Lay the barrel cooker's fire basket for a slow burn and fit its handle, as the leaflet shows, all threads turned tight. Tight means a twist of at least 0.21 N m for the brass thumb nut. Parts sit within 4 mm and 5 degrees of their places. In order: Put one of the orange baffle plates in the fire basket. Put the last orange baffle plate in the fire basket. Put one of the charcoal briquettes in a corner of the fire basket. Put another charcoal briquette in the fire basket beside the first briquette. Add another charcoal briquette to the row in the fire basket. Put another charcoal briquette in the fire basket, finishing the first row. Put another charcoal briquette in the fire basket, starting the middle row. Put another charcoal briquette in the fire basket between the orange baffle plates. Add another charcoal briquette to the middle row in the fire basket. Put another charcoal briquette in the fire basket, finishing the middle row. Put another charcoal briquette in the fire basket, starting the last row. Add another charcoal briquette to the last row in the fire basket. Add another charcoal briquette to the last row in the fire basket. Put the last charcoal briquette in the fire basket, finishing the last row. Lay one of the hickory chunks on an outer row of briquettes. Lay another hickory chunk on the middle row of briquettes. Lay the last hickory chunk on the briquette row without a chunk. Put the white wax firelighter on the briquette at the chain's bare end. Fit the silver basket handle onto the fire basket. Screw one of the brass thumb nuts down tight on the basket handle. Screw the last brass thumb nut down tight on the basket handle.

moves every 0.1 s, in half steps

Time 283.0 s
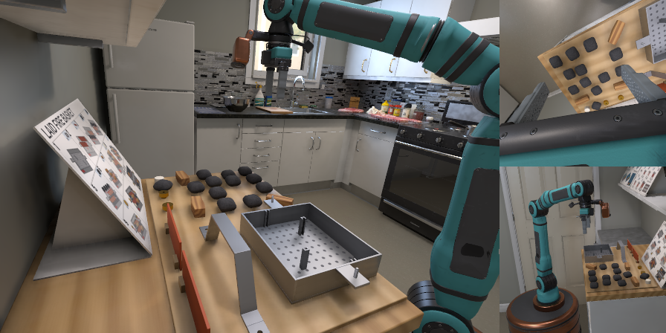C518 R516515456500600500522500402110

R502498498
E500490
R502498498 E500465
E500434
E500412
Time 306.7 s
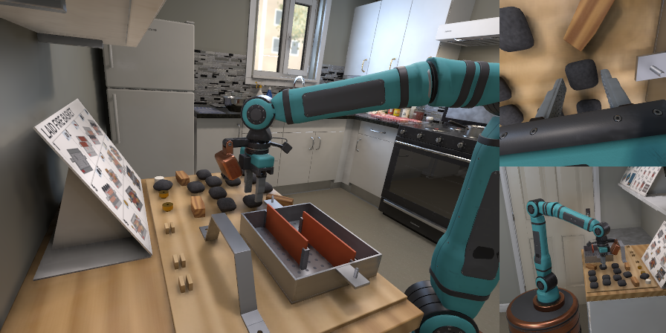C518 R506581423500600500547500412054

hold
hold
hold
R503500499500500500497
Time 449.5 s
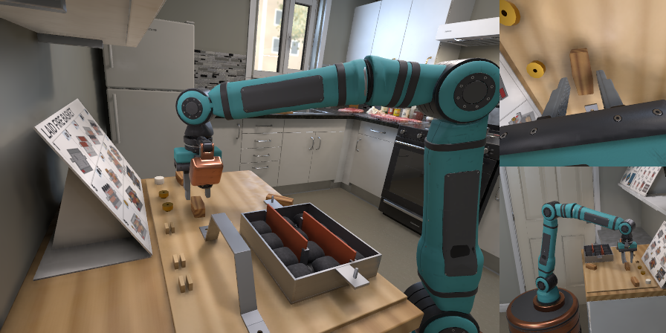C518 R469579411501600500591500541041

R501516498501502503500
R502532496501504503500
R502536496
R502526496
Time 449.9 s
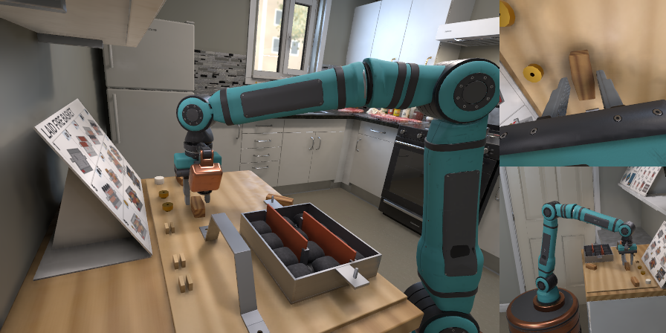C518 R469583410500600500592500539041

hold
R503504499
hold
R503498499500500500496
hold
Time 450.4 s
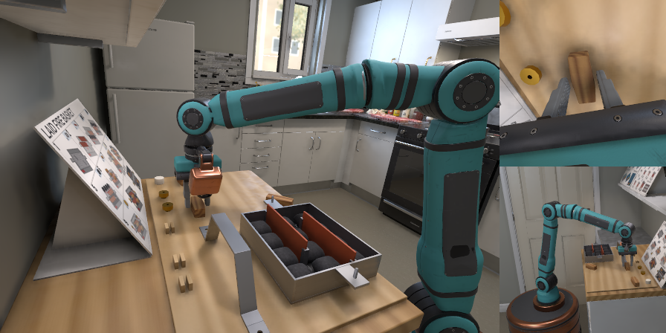C518 R469585410500600500592500539041

hold
hold
hold
hold
R501498498502500501496
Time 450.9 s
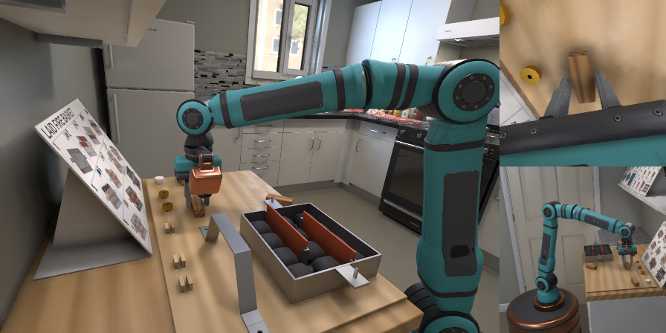C518 R469585410500600500592500539037

hold
R503498499500500500496
R503498499500500500500
R502498501500500500496
hold
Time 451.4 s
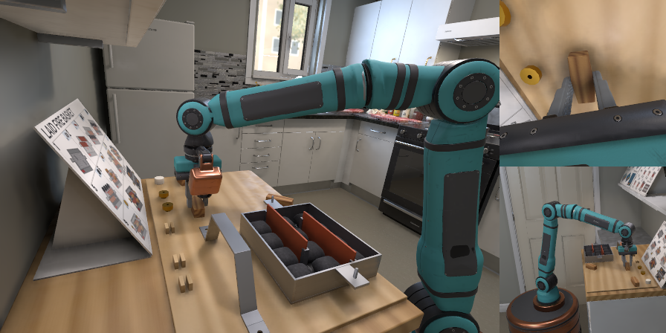C518 R469585410500600500592500539030

R503498499500500500496
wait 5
R503496497
hold
hold
R503470499
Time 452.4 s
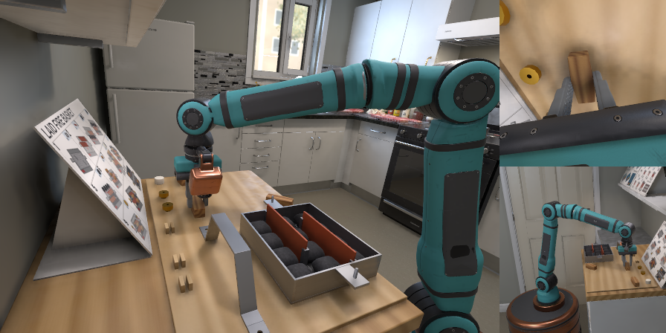C518 R469585410500600500592500539030

R503440499
R512398497
R527372492
R568382483500498500500
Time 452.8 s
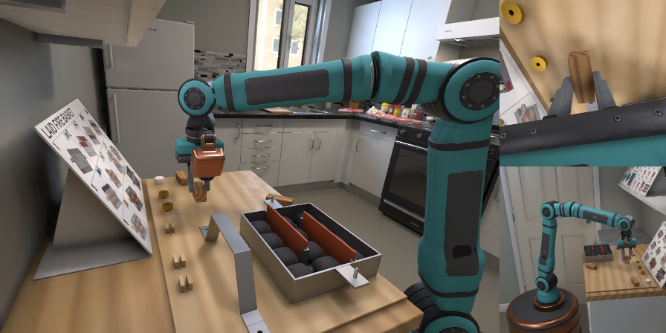C518 R471571410500600500592500539030

R609410472500496500500
R644448463500494500500
R663474459500494500500
R670492457500494500500
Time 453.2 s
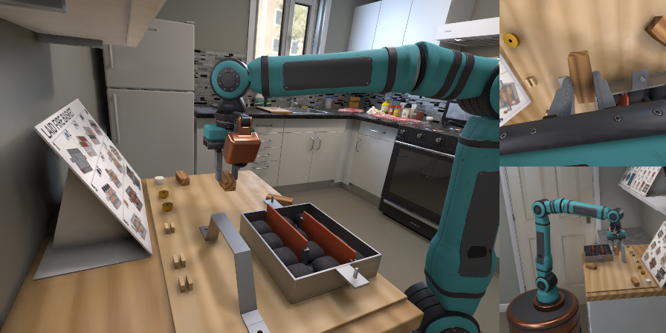C518 R488563405499600500591501541030

R673498457501494498500
R674502457499494497500
R675502456499494497500
R674502457498494499500
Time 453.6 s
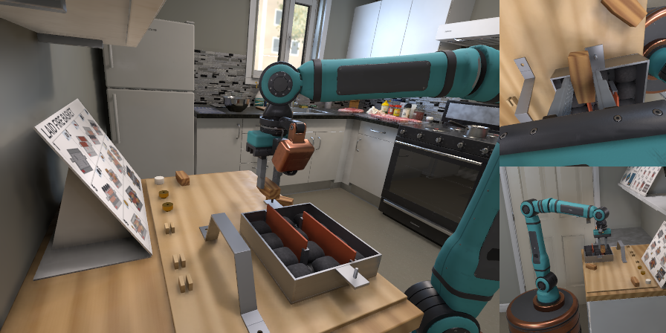C518 R513563399499600501590500544030

R670502458498494499500
R648506464498494499500
R618508470
R577508482
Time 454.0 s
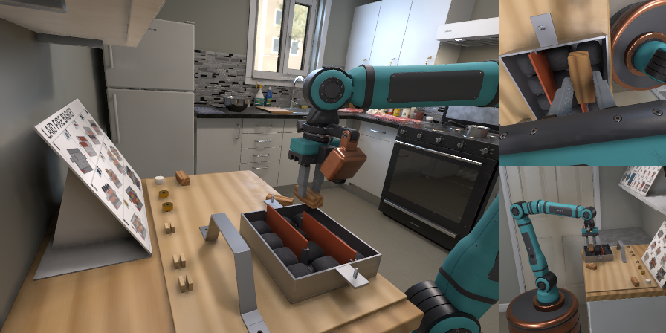C518 R537564393499600500588501547030

hold
hold
hold
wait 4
R501496503
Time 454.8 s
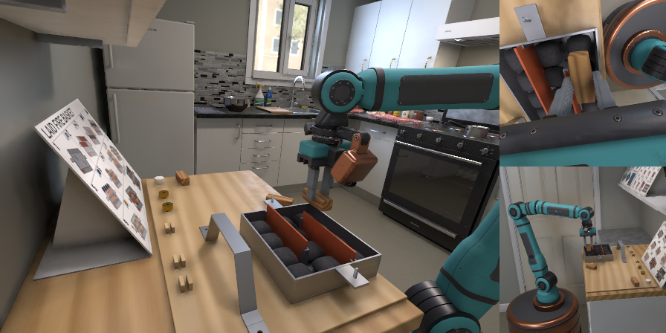C518 R542565392500600500588500547030

hold
hold
R502498501
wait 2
R503520499502500501508
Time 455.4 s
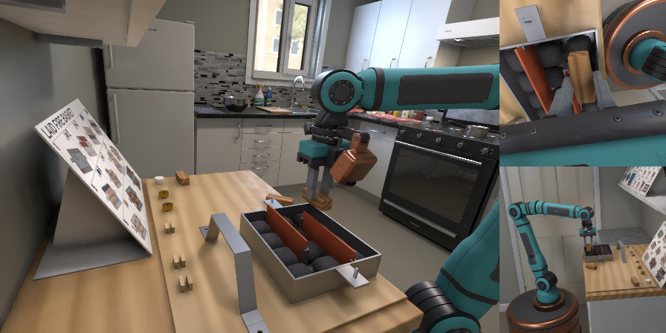C518 R542565392500600500588500547030

R503540499
R501558498
R501564498502502501500
R500550500
